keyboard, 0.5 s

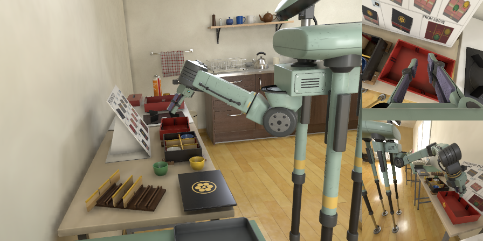R -66 362 1450, -59 80 -13, -35 -10 93, 24. Base. Camera 1290, -2 28 96, 100 7 0

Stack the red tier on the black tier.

> a26 f5 w77 k7 e14 j13
